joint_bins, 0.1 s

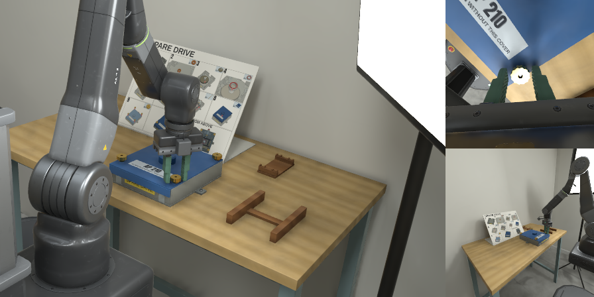R joints -13 26 112 1 42 134, 415 15 72, 0 1 -100, 85 -53 0, 34. Torso joints 467. Base. Camera -607 -710 716, 79 46 -41, 54 -84 9

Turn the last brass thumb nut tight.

128 128 129 127 126 85 79 128 128 128 128
